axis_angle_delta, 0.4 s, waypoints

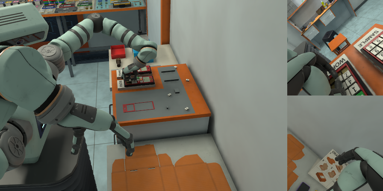R 364 -375 1307, 0 0 -100, 100 0 0, 81, tips 13 -10 103, 18 89 104, 3 90 105. L 374 387 949, -2 9 -100, 99 16 -1, 2, tips 15 -27 91, 15 -47 92, 5 -37 57. Base. Camera 447 -695 1666, 0 80 -60, 100 -2 -4

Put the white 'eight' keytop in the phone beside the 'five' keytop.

right position: 0.0 -0.1 0.0; rotation: 0.81 0.57 -0.12 0.3
left position: 0.0 0.0 0.2; rotation: 0.21 -0.31 -0.93 0.7; gripper: 0.4; thumb: 0.0 0.1 0.0; index: 0.0 -0.1 0.0; middle: 0.0 0.0 0.1
base: 0.0 -0.1 0.0
